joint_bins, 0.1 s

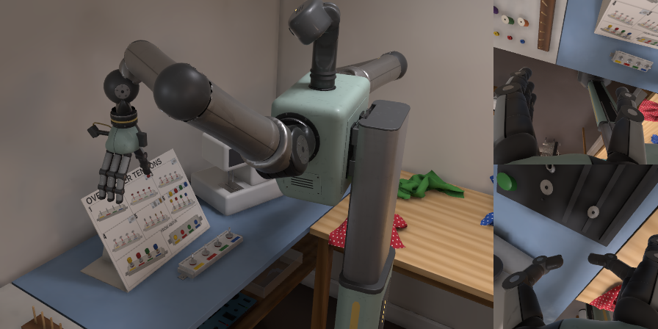R joints 80 111 -103 103 -67 -1 -119, 227 -639 116, 1 1 -100, -94 -34 -1, 35, tips 0 -27 129, 23 103 129, 0 25 130, -23 103 129. L joints 162 53 -141 121 -83 37 -128, 410 338 428, 0 0 -100, 0 -100 0, 126, tips 0 76 145, 23 -74 147, 0 -74 147, -23 -74 147. Torso joints 812. Base. Camera -312 1330 1047, 35 -83 -43, -92 -40 2

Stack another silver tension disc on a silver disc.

126 120 124 104 133 137 115 71 128 128 128 128 128 128 128 128 128 128 128 128 128 128 128 128 128 128 128 255 128 128 128 128 128 128 128 128 128 128 128 128 128 128 128 128
